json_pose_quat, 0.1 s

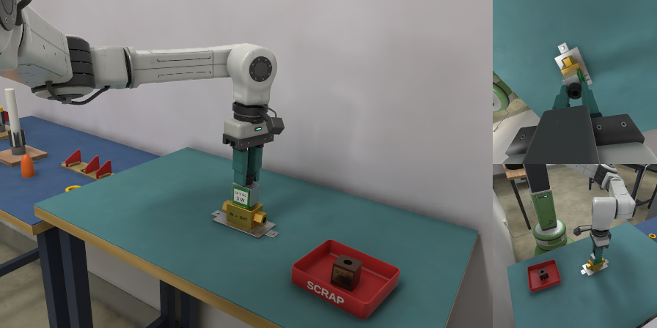R 859 55 112, 0 0 -100, 98 -21 0, 26. Camera 183 -419 460, 76 54 -36, 59 -81 5
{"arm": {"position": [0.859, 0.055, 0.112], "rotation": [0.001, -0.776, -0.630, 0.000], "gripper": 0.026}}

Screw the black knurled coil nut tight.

{"arm": {"position": [0.860, 0.055, 0.112], "rotation": [0.001, -0.902, -0.431, 0.000], "gripper": 0.018}}
